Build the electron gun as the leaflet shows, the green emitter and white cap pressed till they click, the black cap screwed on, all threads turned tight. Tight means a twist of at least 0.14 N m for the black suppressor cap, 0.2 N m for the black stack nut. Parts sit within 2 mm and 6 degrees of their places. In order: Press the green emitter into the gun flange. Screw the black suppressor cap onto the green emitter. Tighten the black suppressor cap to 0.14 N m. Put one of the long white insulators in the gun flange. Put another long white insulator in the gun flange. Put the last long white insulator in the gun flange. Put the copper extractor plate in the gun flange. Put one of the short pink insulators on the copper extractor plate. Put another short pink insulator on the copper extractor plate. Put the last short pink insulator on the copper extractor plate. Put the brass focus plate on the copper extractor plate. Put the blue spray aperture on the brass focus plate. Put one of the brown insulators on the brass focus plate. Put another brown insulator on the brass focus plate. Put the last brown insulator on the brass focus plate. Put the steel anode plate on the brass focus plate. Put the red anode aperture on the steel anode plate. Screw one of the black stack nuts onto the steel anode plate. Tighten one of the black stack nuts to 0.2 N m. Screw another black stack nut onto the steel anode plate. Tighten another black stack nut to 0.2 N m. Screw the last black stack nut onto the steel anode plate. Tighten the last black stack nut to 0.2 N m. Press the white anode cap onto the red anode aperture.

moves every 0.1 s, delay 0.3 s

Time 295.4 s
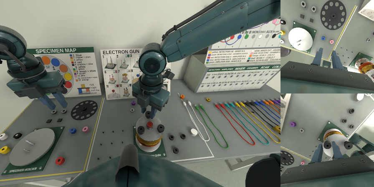C542 R504580309499600500583500445030e568488296 L422571309501600499597500524029e368533260

R500500500500446500500
R500500500500446500500e506514507
R500500500499446500500
R500500500500446500500e504513507
R500500500500446500500
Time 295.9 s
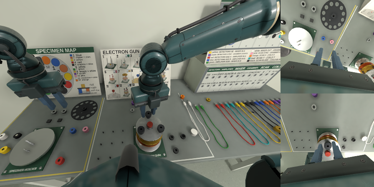C542 R504580309499600500592501539030e573497302 L422571309501600499597500525029e368533260

R500500500500446500500
R499500500500446500500e503513505
R499500500500446500500
R500500500500446500500e502510504
R500500501500446500500
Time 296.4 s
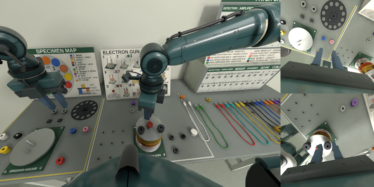C542 R504580309499600499518501598030e576505306 L422571309501600499597500525029e368533260

R500500500500446500500
R500500500500446500500e502509503
R500500500501446500500
R500500500501446500500
R500500500500446500500
